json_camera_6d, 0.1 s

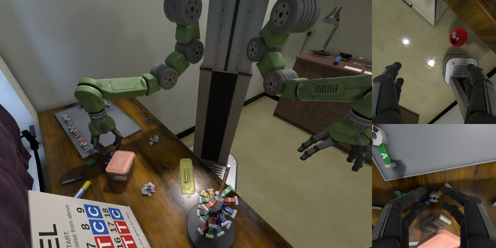R -322 100 720, 4 84 54, 82 -34 47, 30, tips 18 -23 146, 18 23 147, -18 24 147, -18 -23 147. L 466 112 558, -3 78 63, -96 -19 19, 126, tips 18 74 147, 18 -74 147, -18 -74 147, -18 74 147. Base. Camera 579, 3 -78 -63
{"right": {"position": [-0.322, 0.100, 0.720], "rotation": [-0.578, -0.420, 0.700, 0.815, -0.341, 0.468], "gripper": 0.030, "thumb": [0.018, -0.023, 0.146], "index": [0.018, 0.023, 0.147], "middle": [-0.018, 0.024, 0.147], "ring": [-0.018, -0.023, 0.147]}, "left": {"position": [0.466, 0.112, 0.558], "rotation": [-0.271, 0.598, -0.755, -0.962, -0.194, 0.192], "gripper": 0.126, "thumb": [0.018, 0.074, 0.147], "index": [0.018, -0.074, 0.147], "middle": [-0.018, -0.074, 0.147], "ring": [-0.018, 0.074, 0.147]}, "base": [0.000, 0.000, 0.000]}

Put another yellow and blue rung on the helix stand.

{"right": {"position": [-0.317, 0.098, 0.721], "rotation": [-0.308, -0.521, 0.796, 0.952, -0.173, 0.254], "gripper": 0.030, "thumb": [0.018, -0.023, 0.146], "index": [0.018, 0.023, 0.146], "middle": [-0.018, 0.024, 0.147], "ring": [-0.018, -0.023, 0.147]}, "left": {"position": [0.466, 0.113, 0.558], "rotation": [-0.271, 0.597, -0.755, -0.962, -0.194, 0.192], "gripper": 0.126, "thumb": [0.018, 0.074, 0.147], "index": [0.018, -0.074, 0.147], "middle": [-0.018, -0.074, 0.147], "ring": [-0.018, 0.074, 0.147]}, "base": [0.000, 0.000, 0.000]}
